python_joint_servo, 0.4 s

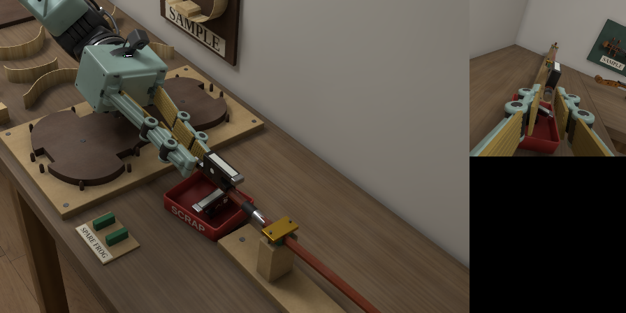R joints -10 75 71 -76 87 -49, 954 -166 76, 0 -98 -18, -97 -4 26, 24. Torso joints 161. Camera 548 -731 657, 50 58 -64, 78 -62 5
arm.servo_j([-0.178, 1.314, 1.232, -1.323, 1.525, -0.847])
arm.gripper.move(0.024)
torso.move(0.161)

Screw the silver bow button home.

arm.servo_j([-0.178, 1.313, 1.237, -1.326, 1.522, -1.513])
